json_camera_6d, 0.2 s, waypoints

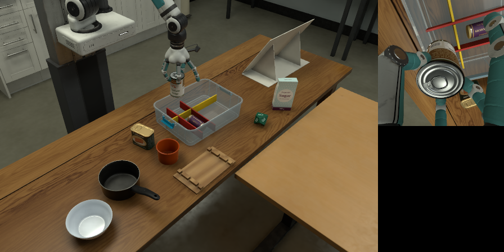R -53 -222 1509, -2 76 65, -47 56 -68, 57, tips 0 -36 146, 89 -29 145, 22 29 146, -22 29 146, -90 -29 145. Base. Camera 1011, 1 -77 -64
{"arm": {"position": [-0.053, -0.222, 1.509], "rotation": [0.883, 0.316, -0.348, -0.470, 0.564, -0.679], "gripper": 0.057, "thumb": [0.000, -0.036, 0.146], "index": [0.089, -0.029, 0.145], "middle": [0.022, 0.029, 0.146], "ring": [-0.022, 0.029, 0.146], "little": [-0.090, -0.029, 0.145]}, "base": [0.000, 0.000, 0.000]}

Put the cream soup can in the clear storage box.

{"arm": {"position": [-0.053, -0.217, 1.512], "rotation": [0.883, 0.313, -0.351, -0.470, 0.564, -0.679], "gripper": 0.042, "thumb": [0.000, -0.013, 0.136], "index": [0.090, -0.029, 0.145], "middle": [0.009, 0.011, 0.138], "ring": [-0.010, 0.011, 0.137], "little": [-0.090, -0.029, 0.145]}, "base": [0.000, 0.000, 0.000]}
